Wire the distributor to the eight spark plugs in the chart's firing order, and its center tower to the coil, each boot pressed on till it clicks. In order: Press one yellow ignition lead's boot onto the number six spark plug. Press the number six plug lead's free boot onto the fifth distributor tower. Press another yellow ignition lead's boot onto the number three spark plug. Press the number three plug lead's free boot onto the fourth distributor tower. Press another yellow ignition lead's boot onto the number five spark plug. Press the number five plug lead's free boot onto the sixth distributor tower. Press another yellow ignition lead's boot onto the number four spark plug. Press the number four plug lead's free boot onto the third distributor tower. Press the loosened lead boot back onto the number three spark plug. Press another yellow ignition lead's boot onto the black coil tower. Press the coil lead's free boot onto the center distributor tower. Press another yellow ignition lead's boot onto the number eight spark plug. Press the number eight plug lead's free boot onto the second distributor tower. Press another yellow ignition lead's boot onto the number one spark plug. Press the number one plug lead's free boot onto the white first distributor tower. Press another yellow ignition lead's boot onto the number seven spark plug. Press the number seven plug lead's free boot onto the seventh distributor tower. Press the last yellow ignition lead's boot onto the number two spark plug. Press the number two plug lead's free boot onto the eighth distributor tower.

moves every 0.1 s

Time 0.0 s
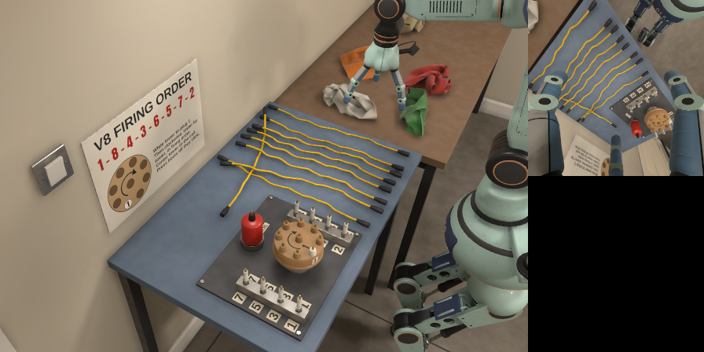C543 R572686529501600500478500402142t500418647i571541647m429541647e647614488

Rt500501500i499500500m501500500
R500497500500501500500t500512500i490494500m510494500
R500493501500502500500
R501487504500506500500t500511499i491495499m509495499
R501480508500512500500t500507499i491495499m509495499
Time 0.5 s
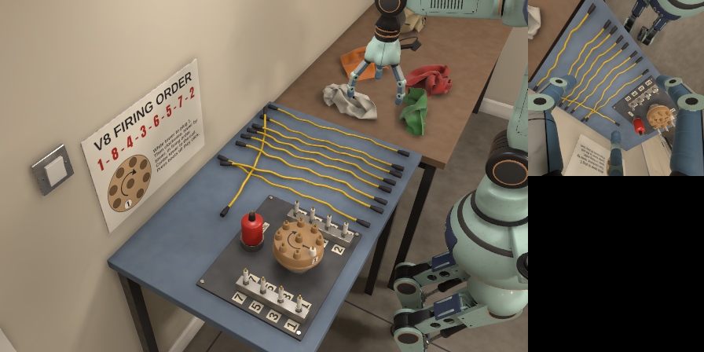C543 R572682530500600500471500404122t500431647i560534647m440534647e647614488

R502477514499518500500t500506500i490495500m510495500
R504476521499524500500t500505500i490494500m510494500
R507481527499528500500t500506500i489494500m511494500
R509487532499530500500t500507500i490494500m510494500
R512496534500530499500t500508500i490494500m510494500
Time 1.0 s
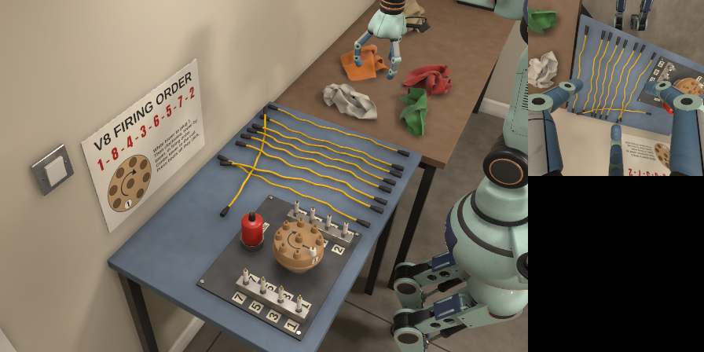C543 R576672544500600498429498430092t500441646i545526647m455526647e643615490

R514505534500530499500t500508500i490494500m510494500
R517512530499530499500t500508500i490494500m510494500
R519519526499530499500t500509500i491494500m509495500
R520524522500530499500t500510500i496497500m504497500
R520528517500530499500t500512500i496498500m504498500
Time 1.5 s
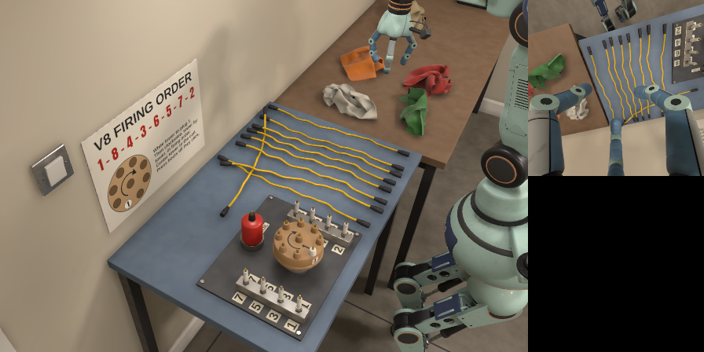C543 R586681558500600496402499481065t500455647i533519647m467519647e640615493

R519531513500530499500t500508500i499500500m501500500
R519532510500530499500t500506499i489494497m511494497
R519534506499530499500t500504500i499499500m501499500
R518535502499530499500t500508498i490494497m510494497
R516535499499530498500t500516496i485491494m515491494
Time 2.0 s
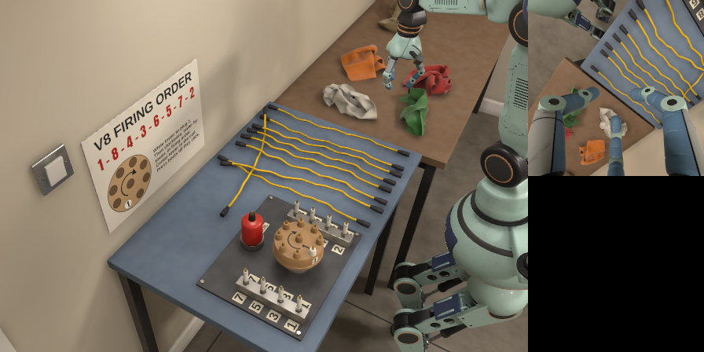C543 R596700562499600495408501538046t500466645i526515645m474515645e640615493

R515535497499530498500t500500501i504502501m496502501
R515535496499530499500t500495502
R514536494499531499500m488507504
R513536492499530498500
R511537491499530498500
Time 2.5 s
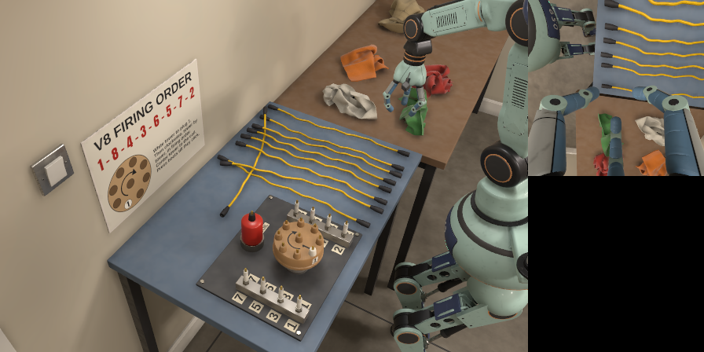C543 R604720558499600493444505583055t500464647i531517647m469518646e639615495

R510537492499530498500
R509536492499530498500
R507534493499527498500
R506529494499523499500
R504523496500518499500
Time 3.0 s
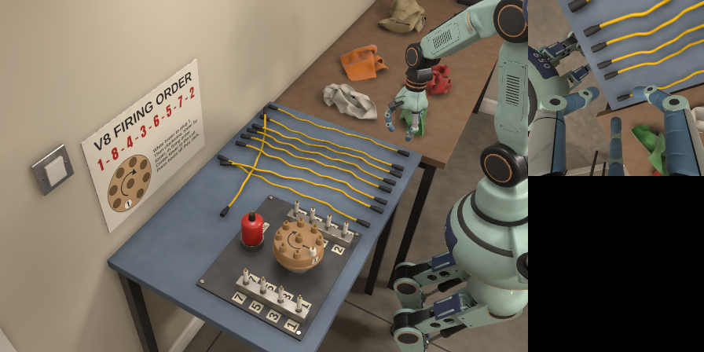C543 R608739554498600492492508599056t500464647i531518647m469518647e635617501

R503515497500513499500
R501508498500507500500
hold
hold
hold
B499502497
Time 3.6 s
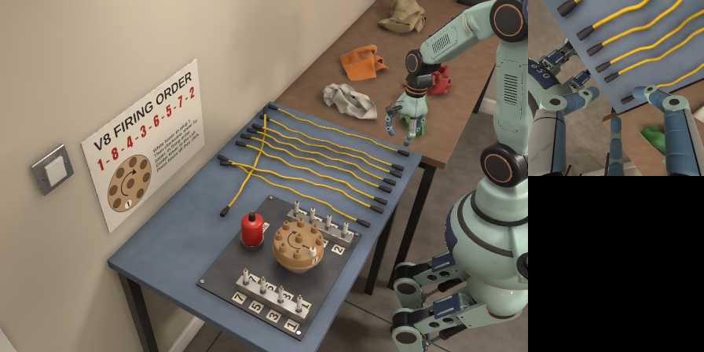C543 R608742554498600492501508600056t500464647i531518647m469518647e634617503

B498507491
B495514482
B493520473
B491526465
B490530460
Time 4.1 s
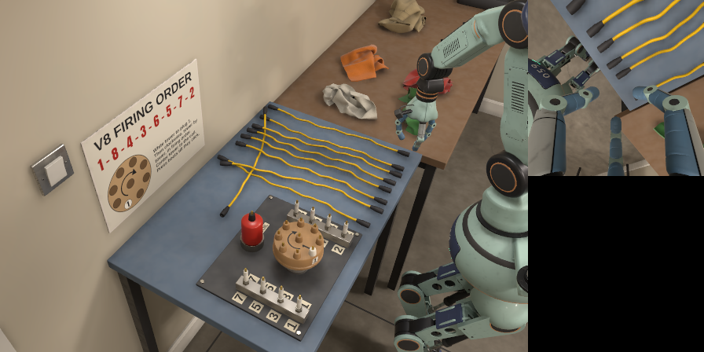C543 R616742547497600492510508599056t500464647i531518647m469518647e636617495

B490533457
B490534455
B489534455
B490531458
B491528462
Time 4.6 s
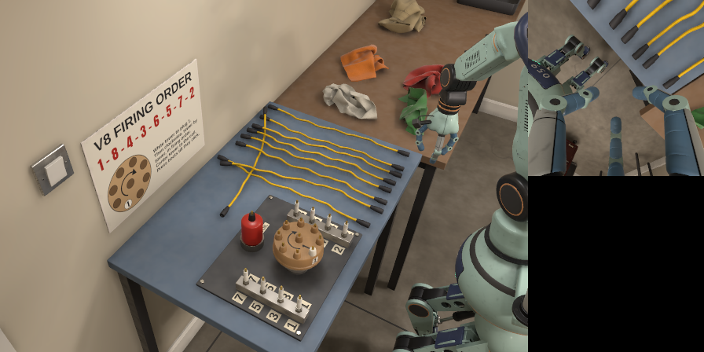C543 R626741532496600493527508596056t500464647i531518647m469518647e638617478

B492523468
B494517476
B496511484
B498505494
B502504499
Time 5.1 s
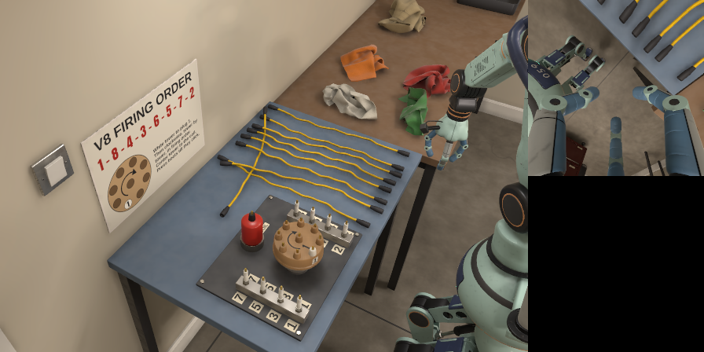C543 R630742526496600494533508594056t500464647i531518647m469518647e638617470

B506507500
R499500500 B510514500
B513520500
B516525500
B519529499
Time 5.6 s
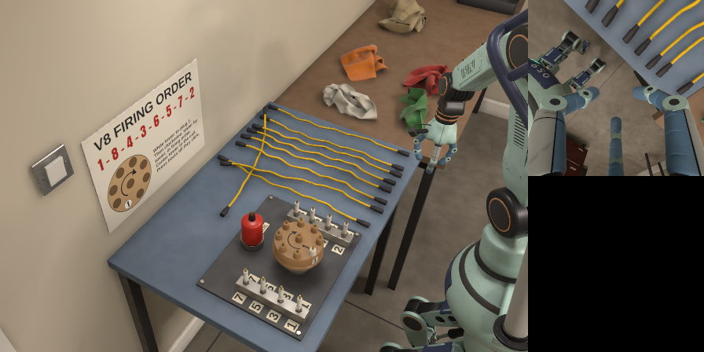C543 R619742521495600493533508594056t500464647i531518647m469518647e629617466

B521532499
B523534499
B524534499
B523534499
B522533500
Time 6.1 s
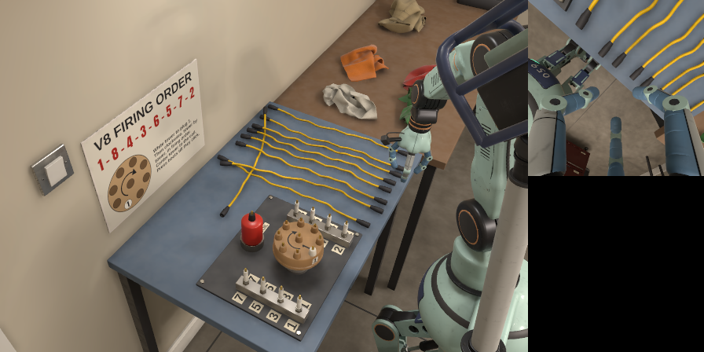C543 R598742512496600493533508594056t500464647i531518647m469518647e608617456

B521530500
B519527500
B515523499
B512518499
B508513500
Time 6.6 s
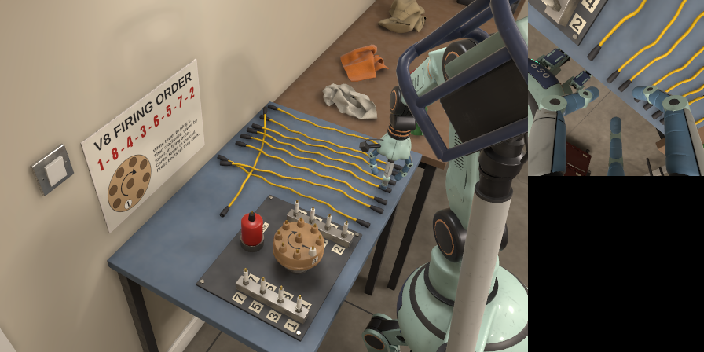C543 R584742505496600494533507594056t500464647i531518647m469518647e593617449

B504507500
hold
hold
hold
hold
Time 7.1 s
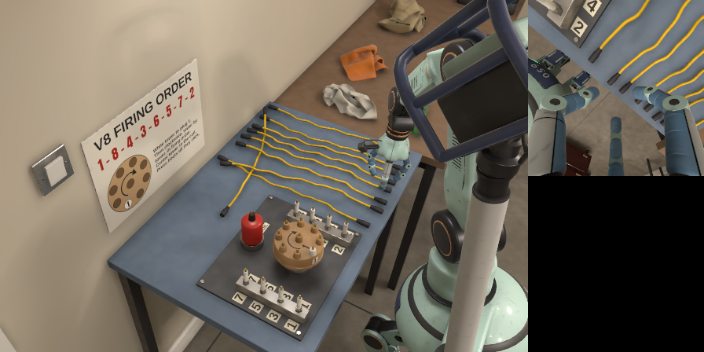C543 R583742505496600494533508594056t500464647i531518647m469518647e591617448

hold
R500504500500503500500
R500508499500505500500
R500513499499508499500
R500517499499510499500
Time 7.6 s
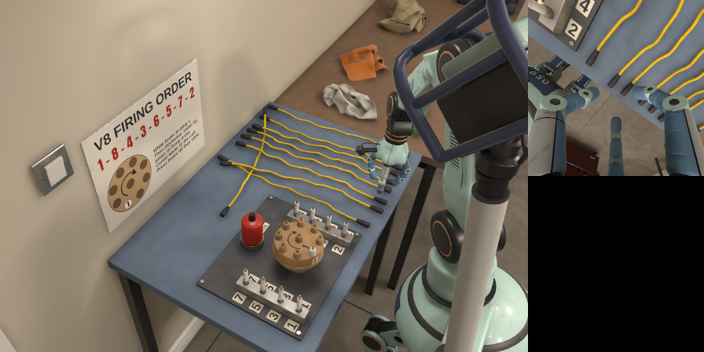C543 R583746504496600493542508590056t500464647i531518647m469518647e591618451

R500521498499510500500
R500523498499509500500
R500521499500507499500
R500517499500504499500
R500511499500502500500
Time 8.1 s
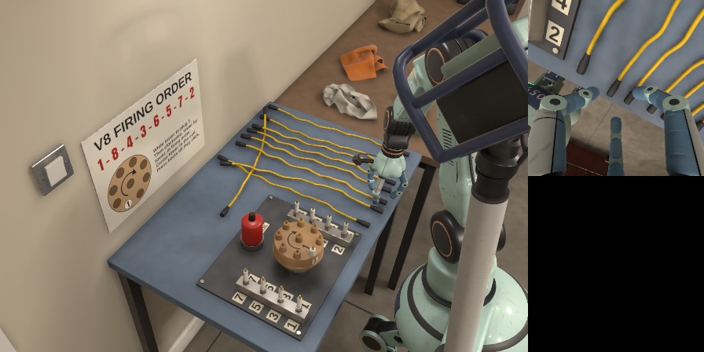C543 R583757504496600492554509584056t500464647i531518647m469518647e588622461

R500506499
R500503500
hold
hold
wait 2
R501503500t500505500i496498500m504498500
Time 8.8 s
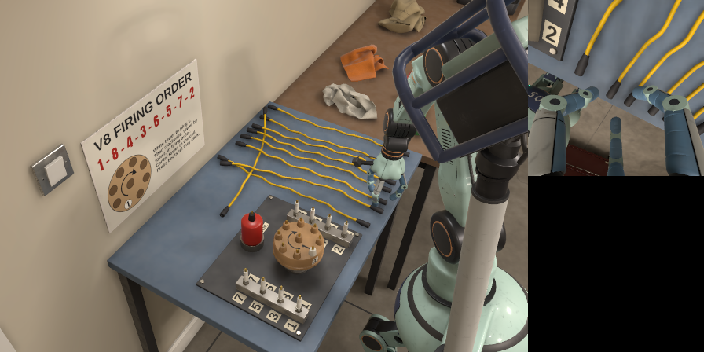C543 R583758504496600493554509584056t500464647i531518647m469518647e588622462

R501506500
R501511500500501500500t500505500i496498500m504498500
R501514500t500505500i496498500m504498500
R501515499t500505500i496498500m504498500
R500515499t500505500i496498500m504497500
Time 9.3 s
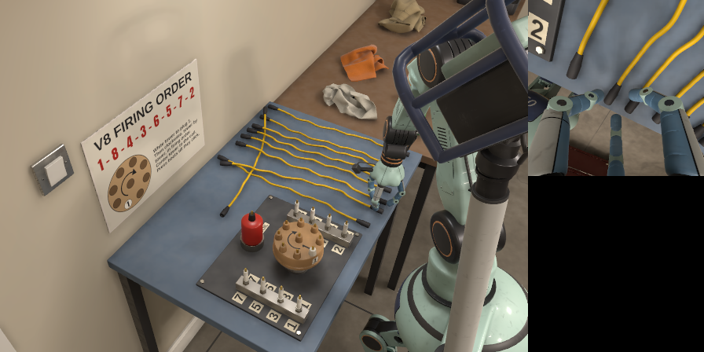C543 R584764504496600493555509583042t500472647i526515647m475515647e587625468

R500514499t500505500i496498500m504497500
R500512499t500505500i496498500m504497500
R500510499t500505500i496498500m504498500
R500507500t500505500i496498500m504498500
R500507499t500505500i496498500m504499500
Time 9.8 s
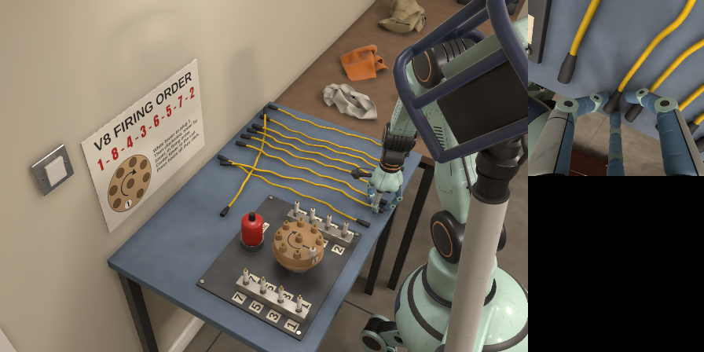C543 R584769504496600493555508583028t500480647i521511646m480510646e586628472

R500509498t500505500m504499501
R499510498t500500499m501501501
R499511499t500499499i497499501m498502501
hold
Ri503503502
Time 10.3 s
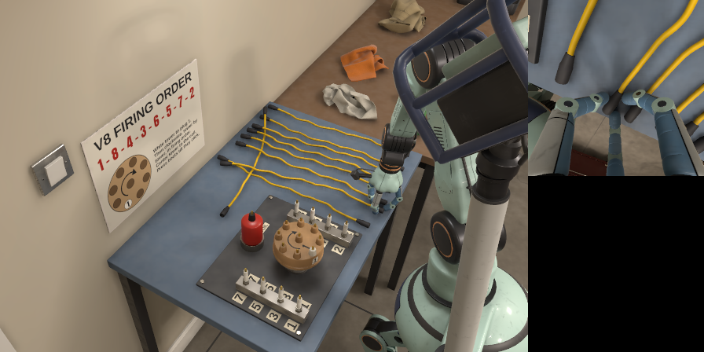C543 R584770504496600494555507583025t500480646i517508644m480509644e585628473

Rt500510496i492497497m510497497
Rt500519491i482490490m521490490
Rt500525486i473486482m528485483
Rt500522488i478486485m522486485
Ri484486487m515487488
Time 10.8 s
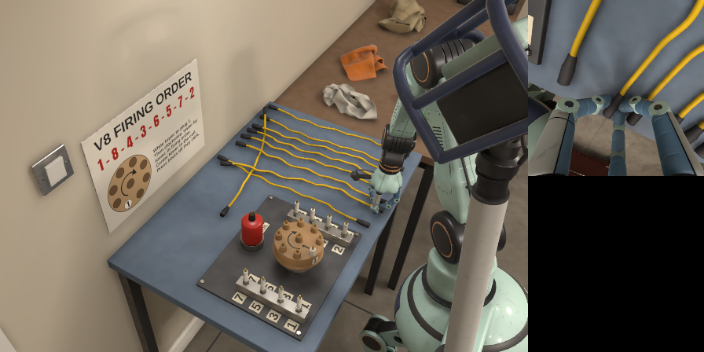C543 R583770503495600492555509583008t500484643i506509640m495508639e585629473

Ri486486489m513487490
hold
hold
hold
hold
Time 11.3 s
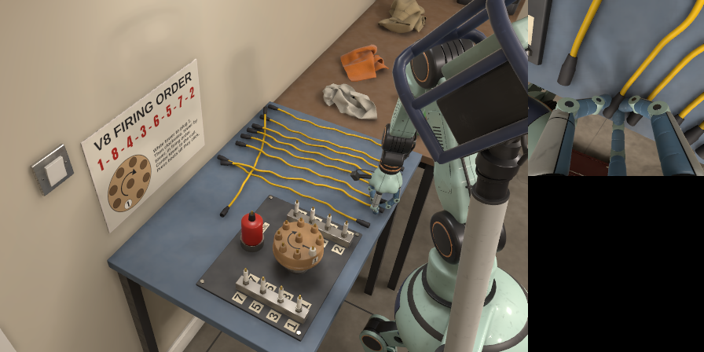C543 R583770503495600492555510583007t500485643i506508640m495508640e585629474

hold
hold
hold
hold
R501501501
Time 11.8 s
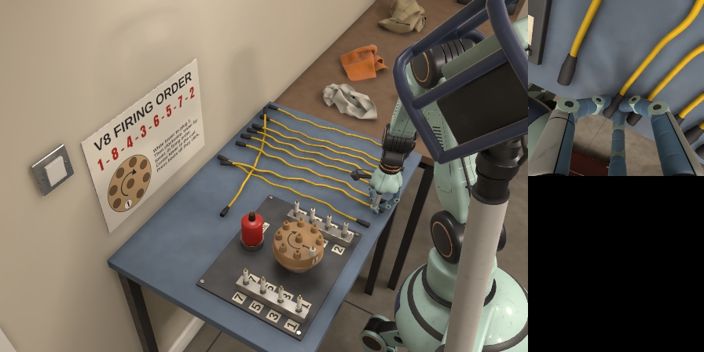C543 R583770503495600492555510583008t500484644i506508641m495508640e586629474

R501495501
R501483501500499502500
R502469501498496505500
R504459502496493510500
R507453504495491515500
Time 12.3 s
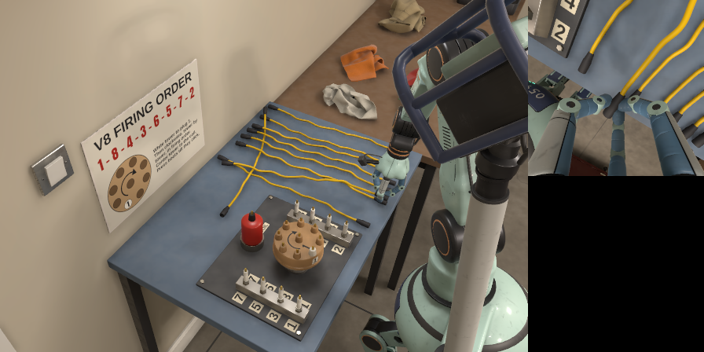C543 R584755504484598488547518586006t500485644i506507640m495508640e590623465

R509450505495488521500
R511449506497487525500
R511450505501487526500
R509451504504487527500
R503454501506487528500
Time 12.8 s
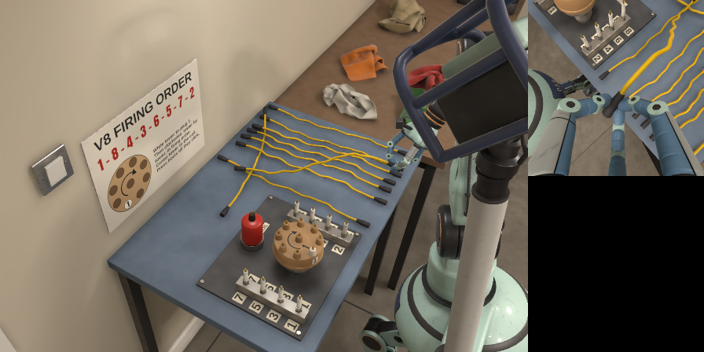C543 R588728505445582481512530595007t500484645i506507641m495508640e599619457

R497458498507486528500
R489465493507485527500
R481475489505484526500
R472486487502483526500t500522487i486486488m513489490
R466496487498482526500
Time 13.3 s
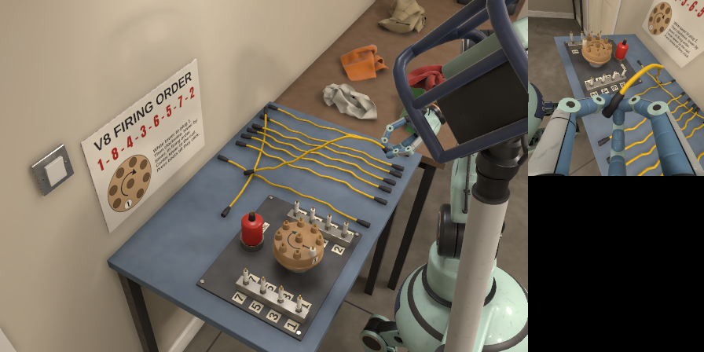C543 R577713500420550467472517595008t500484645i506508641m495508640e602620462

R463506488496482526500
R460513490495481525500
R457518493495481524500
R455522496496482523500
R454526497497482520500i487485488
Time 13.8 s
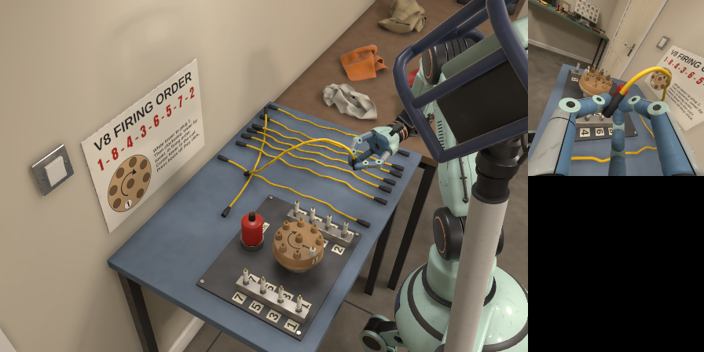C543 R555720496424511436436503577008t500484645i505508641m495508640e596637489

R454530496498483517500
R458532493498486512500
R463532489497488508500
R470529485497491504500
R478525483497494501500
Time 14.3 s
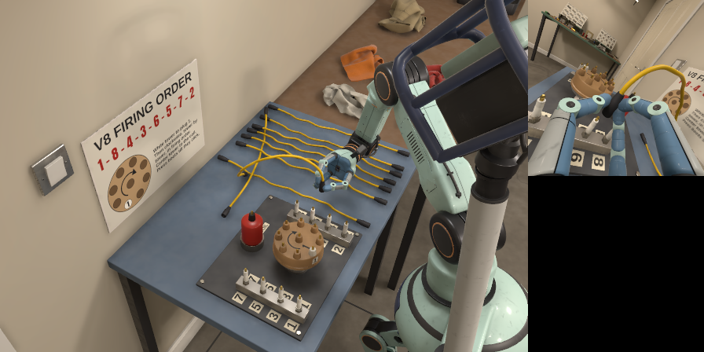C543 R536734491440496420421494560008t500484645i506508641m495508640e577660502

R485520484498496500500t500523486i488484488m513490491
R490514488
R495509492
R498505495
R499502498
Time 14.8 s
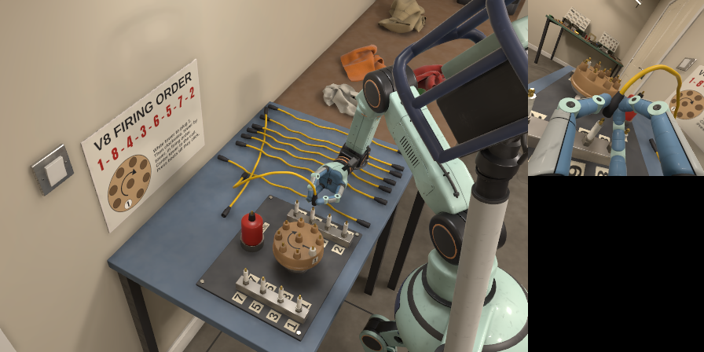C543 R531741485443494418418495558008t500484645i506508641m495508640e572665503

hold
hold
hold
Ri488483488
hold
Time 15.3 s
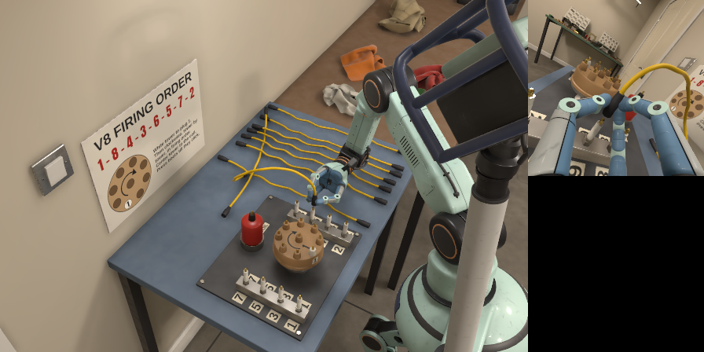C543 R531741485443495418418495558008t500484645i506508641m495508640e572665503

hold
hold
hold
hold
hold
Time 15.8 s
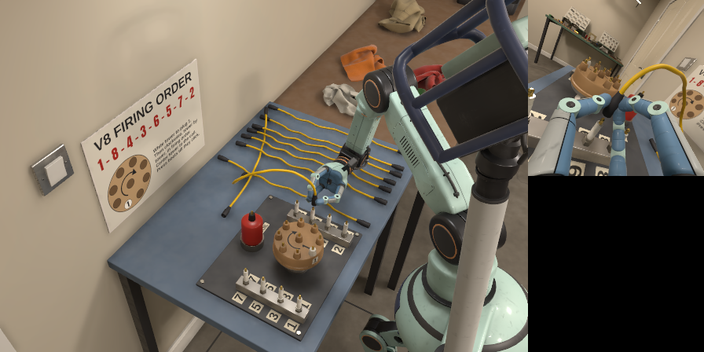C543 R531741485443495418418495558008t500484645i506508641m495508640e572665503

Rt500523485i488482487m512490491
hold
hold
hold
hold
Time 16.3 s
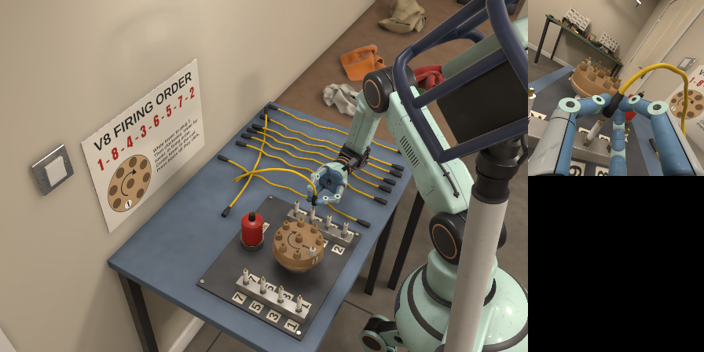C543 R531741485443495418418495558008t500484645i506508641m495508640e572665503

Rt500524485i489482488m512490492
hold
hold
hold
hold
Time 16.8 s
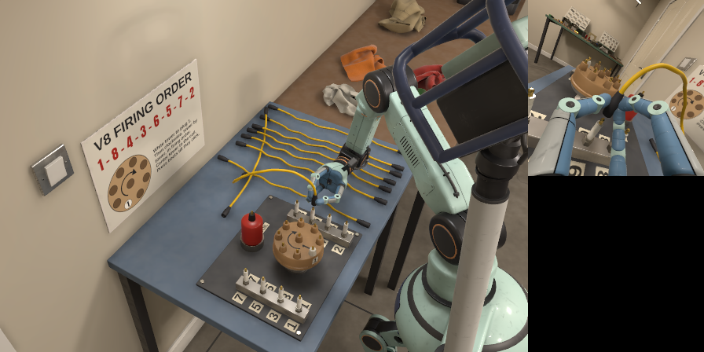C543 R531741485443495418418495558008t500484645i507508641m495508641e572665503

hold
hold
hold
hold
hold
Ri489481488m511490492
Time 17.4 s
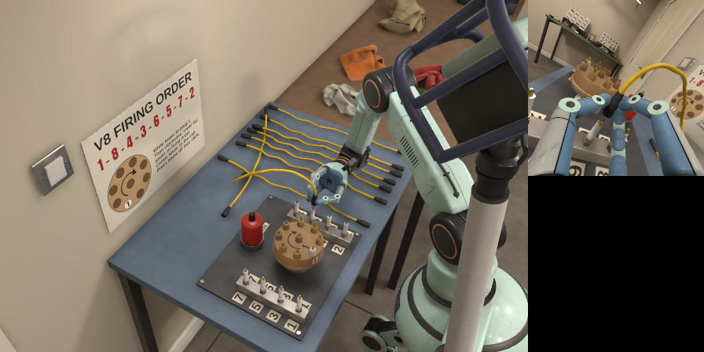C543 R531741485443495418418495558008t500484645i507508641m495508641e572665503

hold
hold
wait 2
R500501501499500500500
R501502501498500501500i489481487m510491492
R502503501
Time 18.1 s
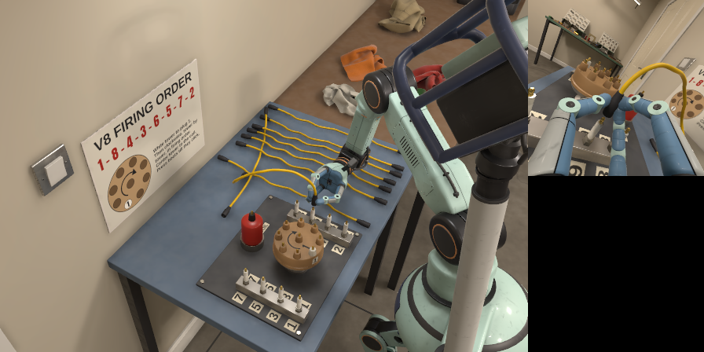C543 R531742486443493418418495558008t500484645i507508641m495508640e571666504

R502503501499500501500
R500503500
R499504500499500500500m509491493
R498504499
R497503498
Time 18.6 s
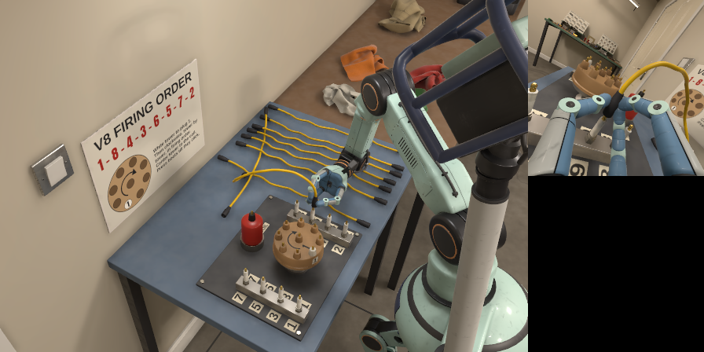C543 R531743486443491418418496558008t500484645i507508641m496508640e571669505

R497503498
R498503498
R499503499
R500504500
R500506501t500525484m508491494
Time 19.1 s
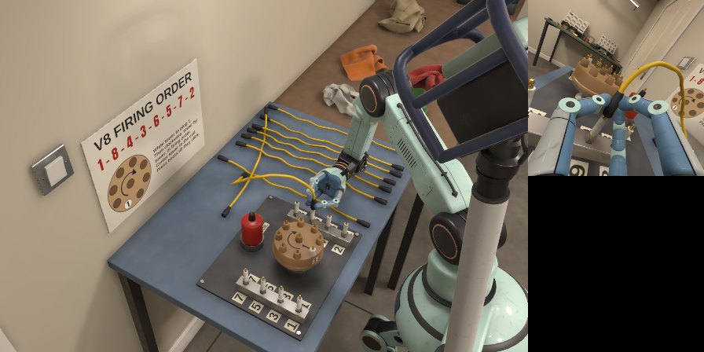C543 R531745485443491418418496558008t500484645i507507641m496508640e570670505

R500508500
R500510500
R500511501i487481487m506491495
R499509501
Rt500522488i481488487m509487490
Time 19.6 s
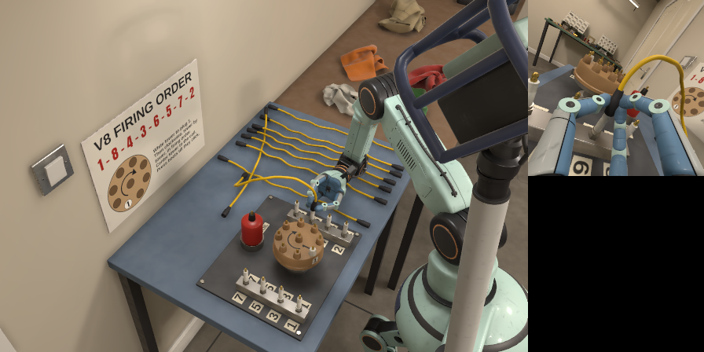C543 R531747485443491418418496558009t500484645i510507642m499509639e570673506

R499504501
R499502501
hold
hold
hold
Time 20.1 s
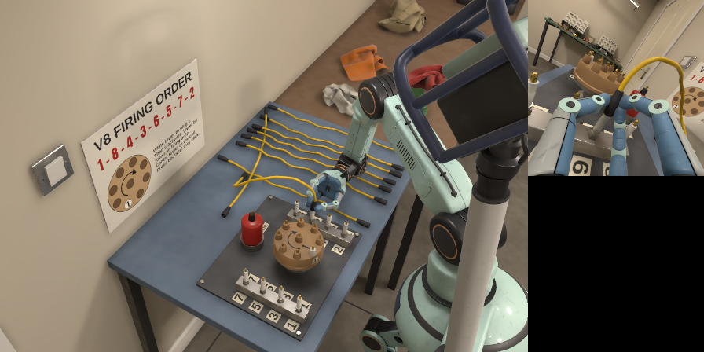C543 R531747485443491418418496558008t500484645i509507642m498508639e570672506

R499500500
R499497500
hold
Rt500522487i485488488m512488489
R500499500
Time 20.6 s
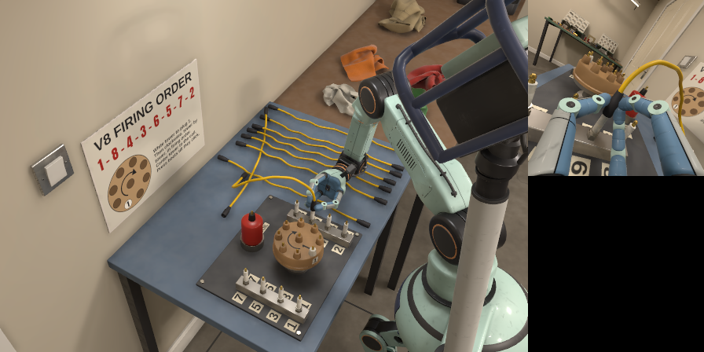C543 R531747485443491418418496558008t500483645i507507641m496508639e570671506

hold
Rt500523487i485487488m511488490
hold
Rt500518491i489490492m509491493
R500501500t500506498i496496498m503497498
R500502500t500499500i501500500m499500500
Rt500497500i502501500m497501500
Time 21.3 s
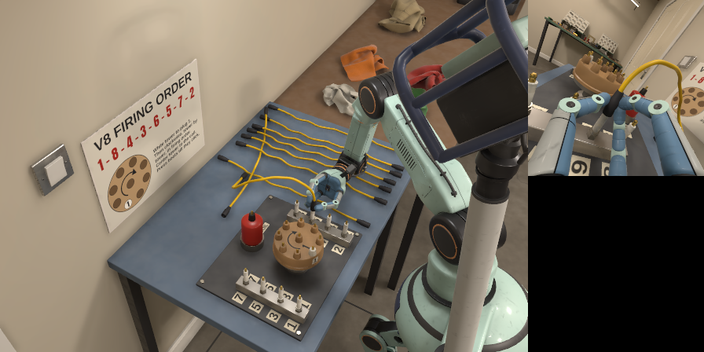C543 R531747486443491418418495558010t500482646i508508642m496509640e570672506

R500501499t500495499i504502499m496502500
Rt500487500i516507503m484506504
Rt500487500i521509504m479508506
R501500501t500491501i517507505m481506506
R502500503i508503502m489503503
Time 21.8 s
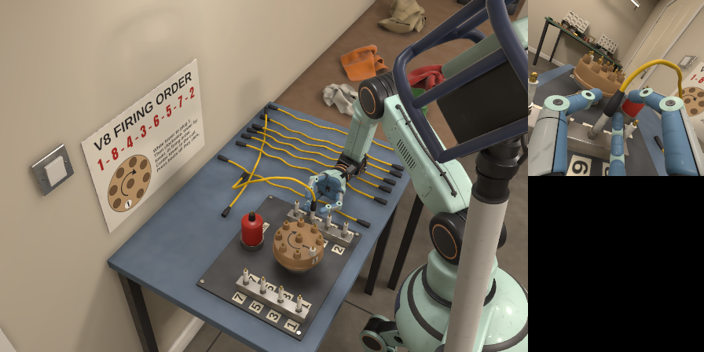C543 R531747485443491418418496558045t500468646i526516645m477516645e570672506

R504501506
R507501511
R513501519500501500500
R518501527500503499500i500500501m499500501
R521500535501507497500
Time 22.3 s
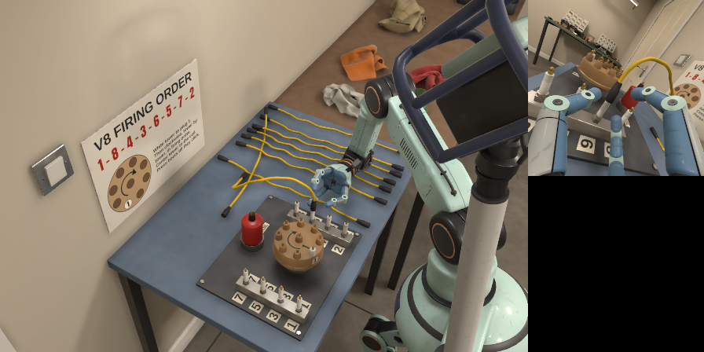C543 R537748494441492420420496559049t500467647i528516646m473516646e576674509

R522498540501512495500
R519494542502519493500
R513490543504523491500
R505484543507525489500
R496480543508527487500
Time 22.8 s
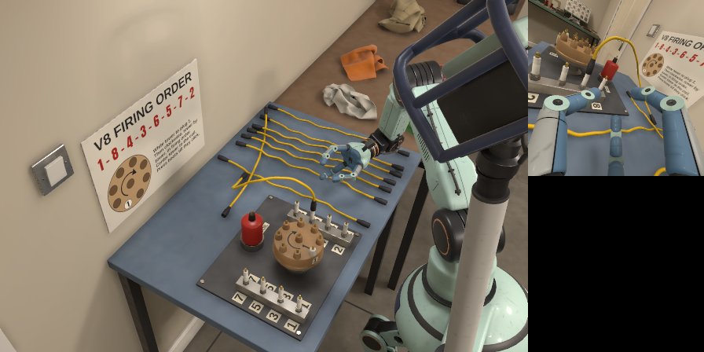C543 R544744518416507445445501584050t500467647i528517647m472516647e591664509

R488477541509527486500
R481475538509525486500
R473474535509525485500
R466474530509525485500
R460475524508525486500
